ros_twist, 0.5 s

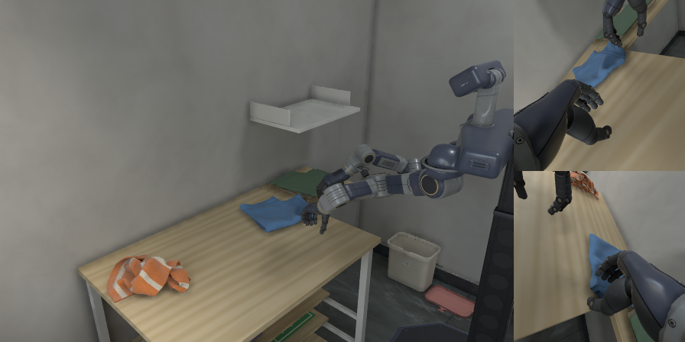R 537 91 908, 13 7 -99, 69 71 14, 42, tips 15 18 124, 21 75 125, 4 75 125, -12 76 122, -28 78 109. L 468 300 904, 10 -6 -99, -87 48 -12, 43, tips 15 -18 124, 21 -76 125, 4 -76 125, -13 -76 122, -27 -78 109. Base. Camera -237 1524 1735, 58 -71 -39, -78 -62 -3

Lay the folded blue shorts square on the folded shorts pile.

right_twist: {linear: {x: -0.001, y: 0.003, z: 0.000}, angular: {x: 0.00, y: 0.00, z: 0.00}}
right_gripper: {position: 0.043}
right_thumb: {thumb_x: 0.000, thumb_y: 0.000, thumb_z: 0.000}
right_index: {index_x: 0.000, index_y: 0.000, index_z: 0.000}
right_middle: {middle_x: 0.000, middle_y: 0.000, middle_z: 0.000}
right_ring: {ring_x: 0.000, ring_y: 0.000, ring_z: 0.000}
right_little: {little_x: 0.000, little_y: 0.000, little_z: 0.000}
left_twist: {linear: {x: -0.001, y: 0.003, z: -0.001}, angular: {x: 0.00, y: 0.00, z: 0.00}}
left_gripper: {position: 0.043}
left_thumb: {thumb_x: 0.000, thumb_y: 0.000, thumb_z: 0.000}
left_index: {index_x: 0.000, index_y: 0.000, index_z: 0.000}
left_middle: {middle_x: 0.000, middle_y: 0.000, middle_z: 0.000}
left_ring: {ring_x: 0.000, ring_y: 0.000, ring_z: 0.000}
left_little: {little_x: 0.000, little_y: 0.000, little_z: 0.000}
cmd_vel: {linear: {x: -0.022, y: 0.191}, angular: {z: -0.133}}
